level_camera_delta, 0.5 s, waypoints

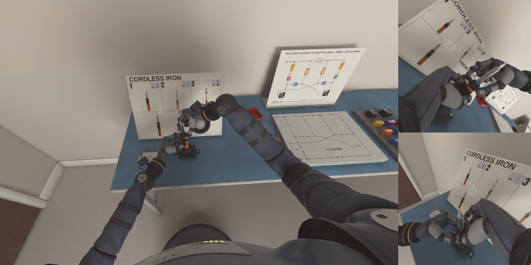R -69 491 380, -44 85 -30, -55 2 84, 24, tips 10 16 125, 15 68 125, 6 43 74, -10 40 66, -21 39 60. L -59 530 369, 91 0 40, 40 0 -91, 15, tips 16 -32 124, 19 -61 125, 5 -63 125, -12 -65 120, -28 -60 109. Base. Head -8 53. Camera 640, 0 80 61, 100 0 0

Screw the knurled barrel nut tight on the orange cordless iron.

R504500485501499501487t507513499i499501500m500500500r500500500l500500500 L496500498499500499485t503471489i500519492m500507497r501506498l500502500 B500500501 E500500
